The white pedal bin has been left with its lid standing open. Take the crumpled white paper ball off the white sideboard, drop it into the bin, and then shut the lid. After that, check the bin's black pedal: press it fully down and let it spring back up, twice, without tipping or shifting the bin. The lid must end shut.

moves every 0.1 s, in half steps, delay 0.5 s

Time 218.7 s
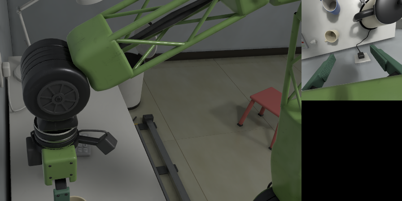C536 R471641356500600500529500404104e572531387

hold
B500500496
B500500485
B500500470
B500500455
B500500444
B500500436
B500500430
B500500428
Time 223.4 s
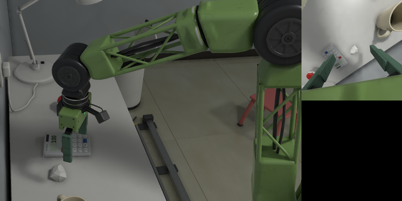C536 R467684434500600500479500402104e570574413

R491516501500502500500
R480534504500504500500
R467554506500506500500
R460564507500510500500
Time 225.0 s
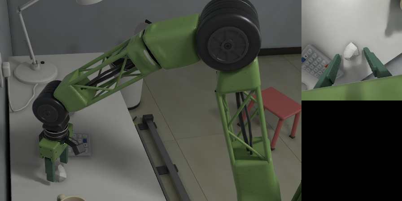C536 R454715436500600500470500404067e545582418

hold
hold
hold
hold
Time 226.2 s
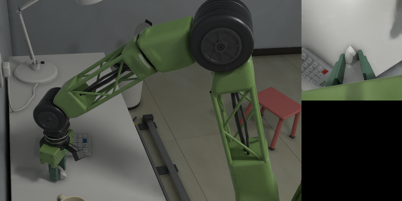C536 R454719436500600500470500405033e542583419

R592482514500502500500
R596490515
R596494515500502500500
R598492516501504498500
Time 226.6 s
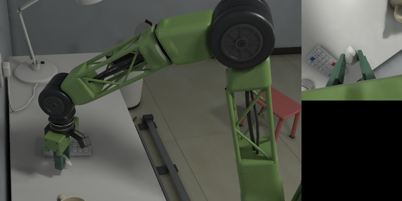C536 R459706437500600500469500405033e551580417

R592494514501504498500
R584494513
R566494510500502500500
R548496508
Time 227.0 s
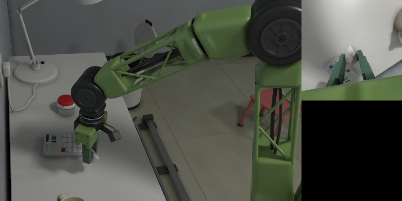C536 R479702440499600500468500405032e570574416

R526500504
hold
R500500500
hold
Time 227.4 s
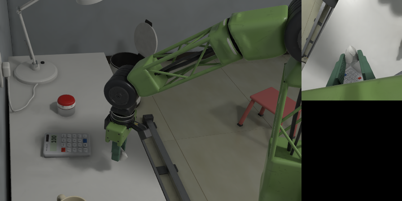C536 R500701444499600500465500406032e590571412

hold
B501498498
B504493493
B507487486
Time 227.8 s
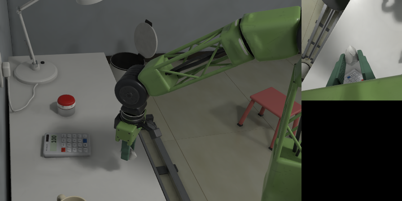C536 R503701444500600500465500406032e592571411

B511481479
B514476473
B517470467
B522465462
B527461457
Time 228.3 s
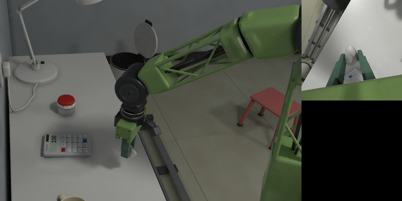C536 R503701448500600500464500407032e592571413

B530458453
B534455449
B539453445
R499500502501500498500 B543452442
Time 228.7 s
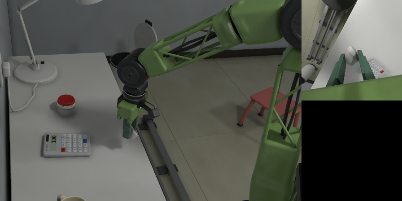C536 R504700471499600500456500410032e589571427

R500500500 B547452440
B551452439
B554454438
B557457437
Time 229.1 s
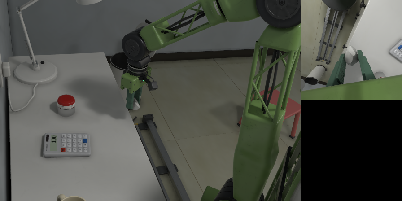C536 R506701510499600500443500418032e585571452

R500500500 B558460438
B558463439
B558467441
B556472444
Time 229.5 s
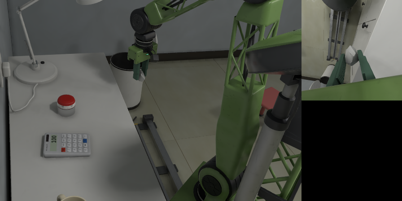C536 R512701557500600500429500430032e579571485

B554476447
B550480451
B546483455
B541487460
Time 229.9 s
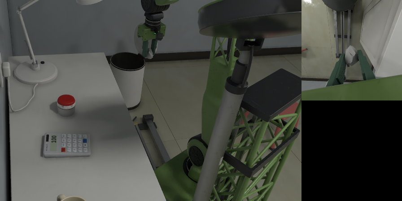C536 R522701602500600500417500444032e574571519

B536491465
B530493471
B524494476
B518496482
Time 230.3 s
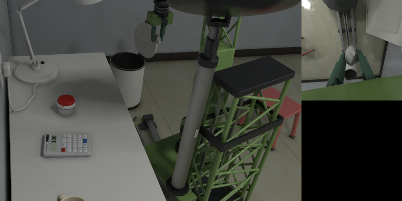C536 R532701636500600500409500458032e571571547

B511498489
B505499496
hold
hold
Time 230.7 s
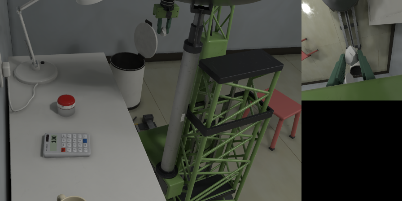C536 R539701656500600500405500468032e569571565

hold
hold
R493506521
R488514546
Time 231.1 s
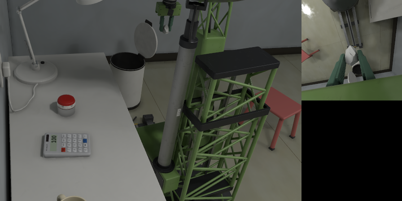C536 R541701661500600500404500470032e569571571

R480524571
R478530585
R475536595501498498500
R474536597
R472538596503498499500
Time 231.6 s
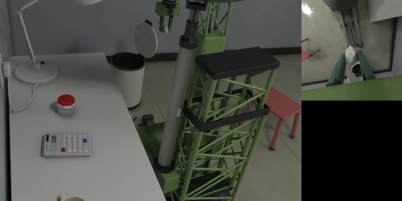C536 R541701662500600500405500470032e568571572

R475542595503496499500
R475544595
R475546595502496501500
R475548593503496499500
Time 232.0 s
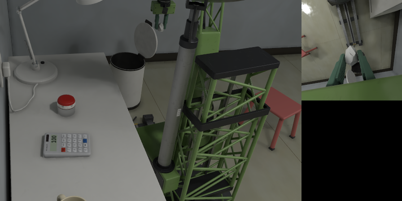C536 R536707680501600499405501470032e562574592

R475548593503496499500
R475550593503496499500
R476552591503496499500
R477554589503494499500
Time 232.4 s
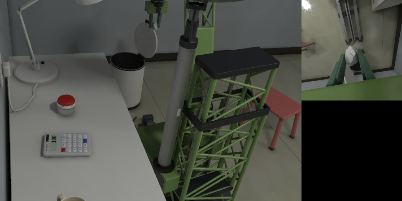C536 R530716701502600500405502468032e556582614

R477556589503494499500
R477558589501496496500
R477560587501496496500
R476562585503494499500
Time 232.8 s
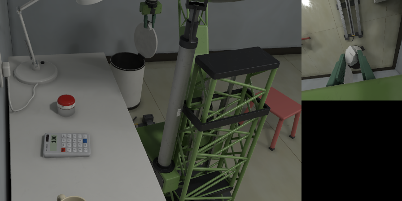C536 R524727722503600501406503465032e549592635

R478562583503494499500
R478564583503494499500
R479566581503494499500
R480570580503496497500
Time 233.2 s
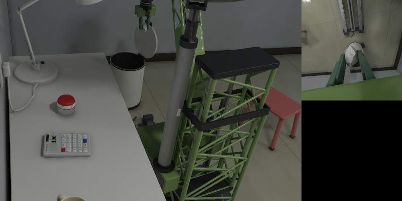C536 R519739741505600501408505461032e543604654

R480572578503496497500
R480574578503494499500
R481574576503494499500
R482578572503494499500
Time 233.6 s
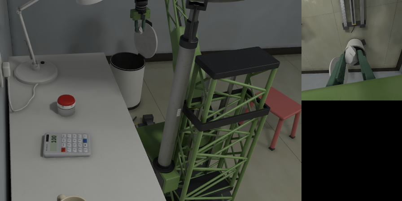C536 R514753760506600502410506457032e538620671

R481580567503496499500
R482582566503496499500
R482586564503496499500
R485590560501496498500
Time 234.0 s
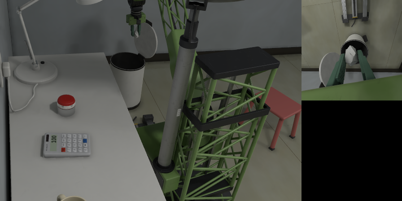C536 R509768777508600503412509454032e533638686

R487592555501496498500
R487594550503496499500
R488594545
R491594537503498499500
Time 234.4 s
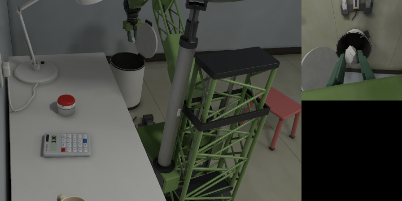C536 R505788794509599504414510451032e527664701

R493590529
R494580519
R496570513
R498556508
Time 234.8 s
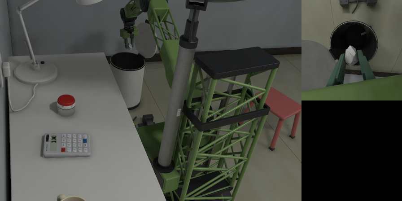C536 R502806805510599505415511449032e525681709

R499548504500500500524
R499526502
hold
hold
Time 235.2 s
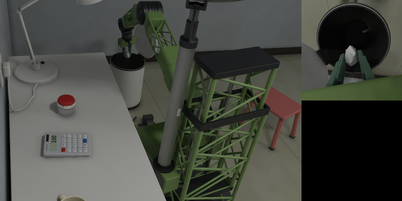C536 R500826811511599505416512448032e523701714

hold
hold
hold
hold
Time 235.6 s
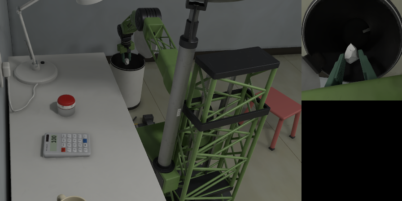C536 R500836812511599505416512448042e522710716

R500480500
R500456500
R502428501503498497500
R506414502502498494500
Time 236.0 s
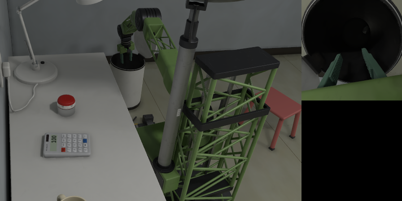C536 R500835812511599506416512448056e522710716

R510400507503498490500
R515402511506496487500
R521400515507496485500
R528400519507496483500
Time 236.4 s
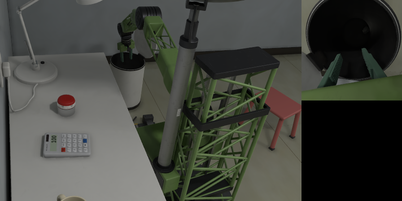C536 R500831812511599506416512448056e523706716

R532404525508494480500
R535404528509494478500
R541406531509494478500
R548410536509494478500
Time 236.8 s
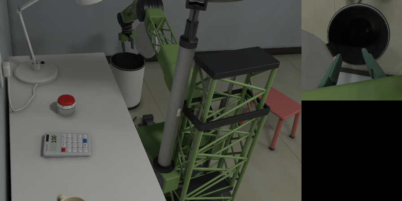C536 R502811814517598509418520447056e523692712

R553416539510494476500
R558422543509494478500
R562440549508494481500
R566458550507496485500
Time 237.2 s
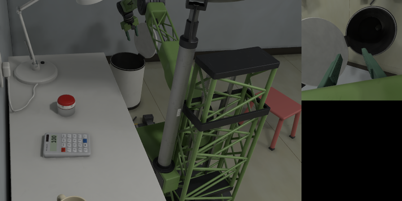C536 R509789819530594516424534445056e523682708

R557484541505498491500
R539500529
R520506517
hold
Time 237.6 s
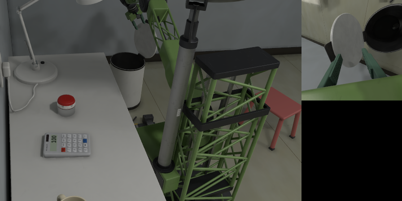C536 R520770827544586524433550444056e525678708

hold
R500500500
R500504500
R499520496496500501500
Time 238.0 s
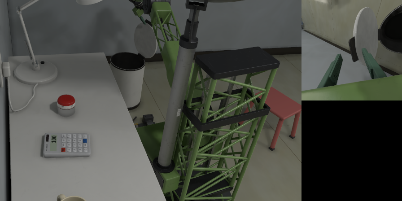C536 R532765836549582528438556445056e531683711

R498538493491500501500
R497546491491500501500
R493540487494500500500
R479522481501500498500
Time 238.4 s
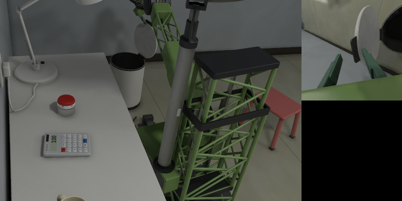C536 R533765837550582528438556445056e531683711

R461504471506502495500
R439496454512502495500
R424506443515502492500
R418510439515502492500
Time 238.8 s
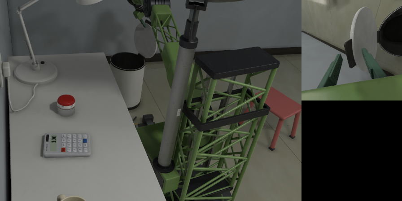C536 R532772836549584524438553443056e531688713

R418522441515500492500
R422530442515500492500
R424540443515498492500
R429548446515498492500
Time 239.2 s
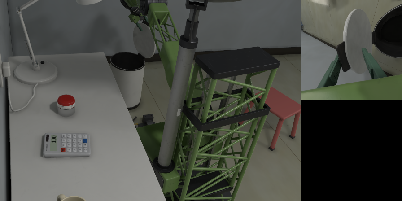C536 R524775829551581527439557445056e525682709

R432556450515496492500
R439570454513494491500
R446576458513494491500
R454586465512494489500
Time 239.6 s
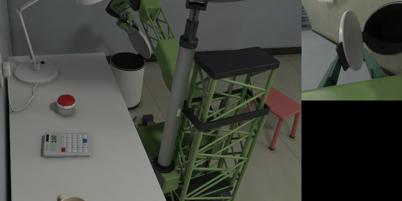C536 R507779816556574536442567453056e511675701

R457588470510494488500
R466592475510494488500
R473590479510492488500
R483576488507492490500
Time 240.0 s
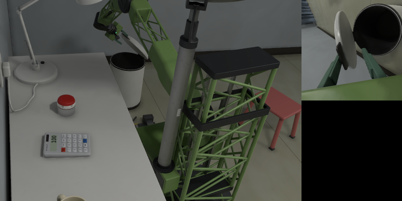C536 R492791805559566546448575460056e498678696

R490556493504496493500
R495536496503498497500
R498526499501498496500
R500516500501498498500
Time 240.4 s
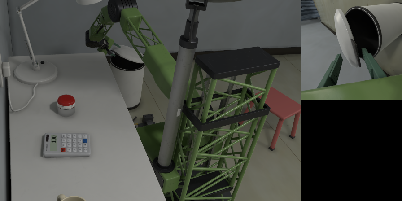C536 R482813797562555556458584465056e484696695

R500510500
R500502500
R502504501501500498500
R502504501
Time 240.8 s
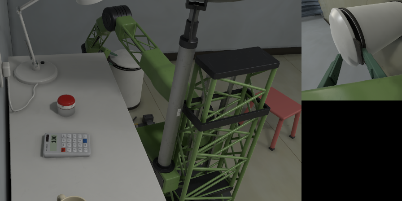C536 R480824796563550559463587466056e481705696

R499506502
R499506502501498498500
R500506500
hold
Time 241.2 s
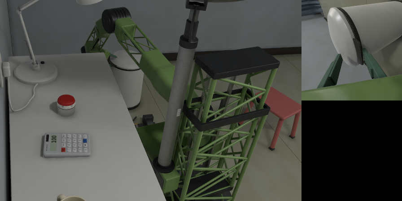C536 R480826796563550560464587466056e481706696

hold
R485500487
R468502475499502504500
R454512465495502509500
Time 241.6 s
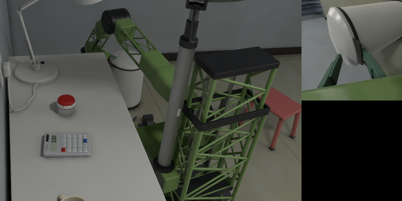C536 R480827796563548560465587467056e481708696

R451528462492504512500
R456548466491506516500
R468566475488506519460
R479586485487506523460
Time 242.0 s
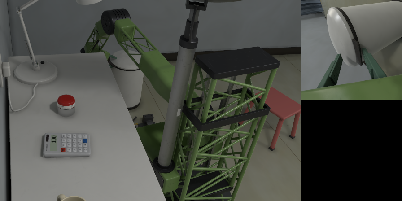C536 R479828795563548561465588467056e480708695

R490602491485508527460
R501610498486508525460
R506608506487506521471
R512606510490504520500
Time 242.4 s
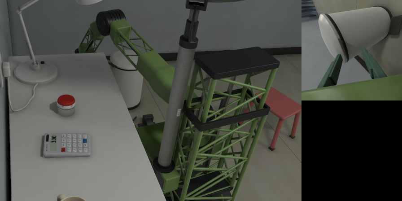C536 R469834787560557556457582464056e474709692

R514604510490504518500
R517604512491504514500
R519604514494502513500
R519598514495500509500
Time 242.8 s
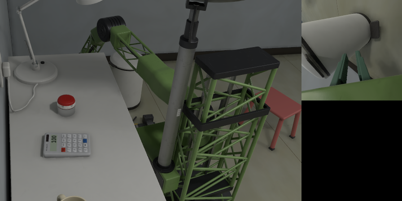C536 R466855785552572546441569459015e476720695

R519590514496500505500
R515572511499500504500
R510550509
R505524506
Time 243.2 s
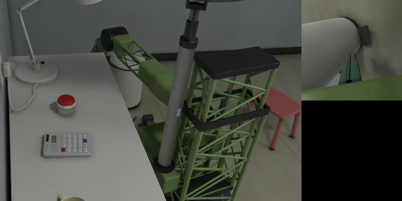C536 R469878787544581538431558456000e481738700

R502510501
hold
hold
R499512502
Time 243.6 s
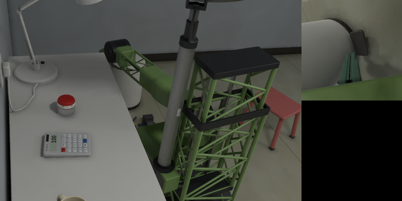C536 R473898790540584536428553455000e486756703

R499524502
R499536502
R499536504
R499536502
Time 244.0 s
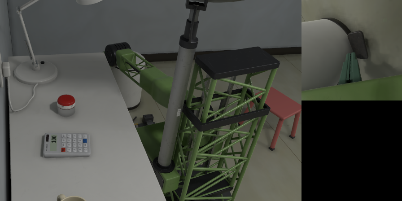C536 R474901791540584536428553455000e487760703

R499530502
R502528501
R502534501
R502538501
